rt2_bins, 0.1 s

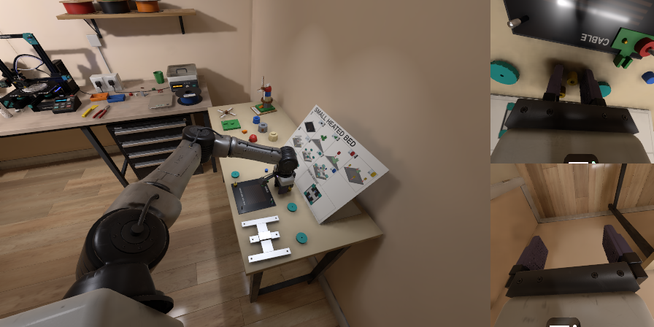R 351 -121 937, 0 0 -100, -1 100 0, 94. L 481 513 815, 0 0 -100, 4 100 0, 32. Base. Head 73 45. Camera 184 78 1463, 21 68 -70, 96 -29 0

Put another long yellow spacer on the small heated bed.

0 128 128 128 128 128 128 0 128 128 128 128 128 128 255 128 128 128 128 128
